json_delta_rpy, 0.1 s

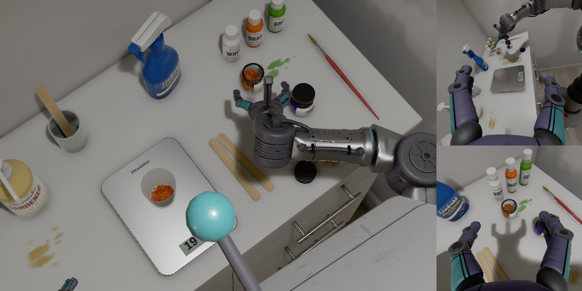R 474 -255 136, 67 -41 -62, -52 -85 0, 71, tips 0 -42 96, 8 41 97, -8 41 97. L 292 170 318, 23 -89 -39, -90 -4 -43, 83, tips 0 50 96, 8 -49 97, -8 -49 97. Camera 99 83 1211, 30 -19 -94, -60 -80 -2

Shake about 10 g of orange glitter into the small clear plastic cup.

{"right": {"position": {"x": -0.9, "y": 0.5, "z": 1.1}, "grip": 0.87}}
